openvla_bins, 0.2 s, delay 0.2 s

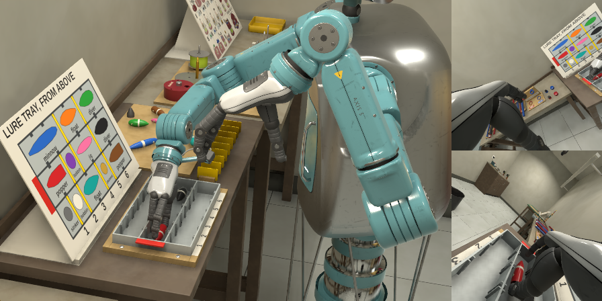R -139 163 1590, -11 97 20, -19 17 -97, 42, tips 15 7 125, 15 84 125, 6 44 67. L 24 3 1130, -5 89 45, 100 5 2, 96, tips 15 12 123, 21 -106 124, 4 -106 125. Base. Camera 900, 5 -89 -45

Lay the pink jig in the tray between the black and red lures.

127 129 125 124 128 129 107 128 128 128 128 128 128 128 128 128 128 128 128 128 128 128 255 128 128 128 128 128 128 128 128 128 128 128 128
